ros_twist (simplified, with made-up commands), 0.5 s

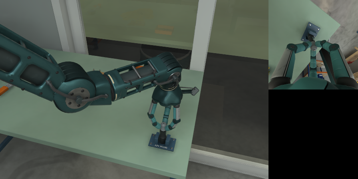R 485 -269 93, -21 -1 -98, -97 -9 21, 15, tips 0 -14 152, 14 8 152, -15 8 152. Base. Camera -79 -429 708, 71 33 -62, 41 -91 -3

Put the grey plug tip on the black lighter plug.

twist: {linear: {x: 0.001, y: -0.002, z: 0.005}, angular: {x: -0.01, y: -0.02, z: -0.76}}
gripper: {position: 0.000}
thumb: {thumb_x: 0.000, thumb_y: 0.000, thumb_z: 0.000}
index: {index_x: -0.001, index_y: 0.003, index_z: 0.001}
middle: {middle_x: 0.003, middle_y: 0.001, middle_z: -0.001}
cmd_vel: {linear: {x: 0.000, y: 0.000}, angular: {z: 0.000}}
